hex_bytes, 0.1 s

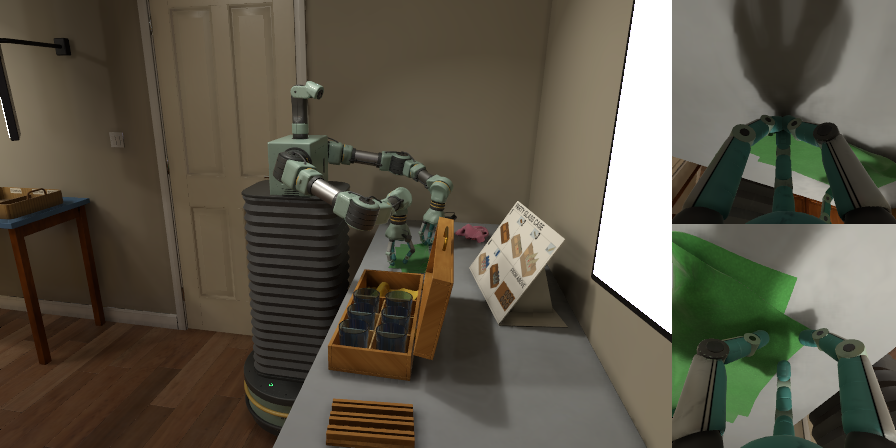R 226 646 1628, 0 100 0, -97 0 23, 40, tips 0 -28 146, 24 14 147, -24 14 147. L 382 644 1816, -16 99 4, 72 15 -68, 0, tips 0 4 146, 3 -5 147, -10 -7 145. Base. Camera 670, 0 29 96, 100 1 0

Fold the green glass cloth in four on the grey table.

7FF803815800800800B7D800800800800800800800800800800800800800800800BBE800800800800800800800800800800800800
